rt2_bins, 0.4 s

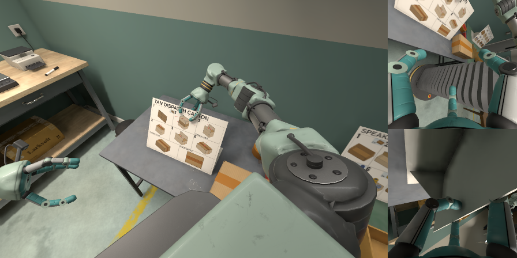R 562 -384 227, 1 68 -73, -30 70 65, 48, tips 0 12 130, 35 23 147, -31 28 147. L 463 109 337, -22 -84 -50, -12 -48 87, 111, tips 0 64 147, 55 -32 146, -55 -31 147. Base. Head -38 48. Camera 89 -49 762, 52 -41 -74, -62 -79 0

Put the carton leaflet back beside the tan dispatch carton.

0 128 128 128 128 128 128 197 128 100 150 126 121 126 131 123 126 128 128 128 128 128 128 57 128 128 128 128 128 128 128 128 128 128 128 128 128 128
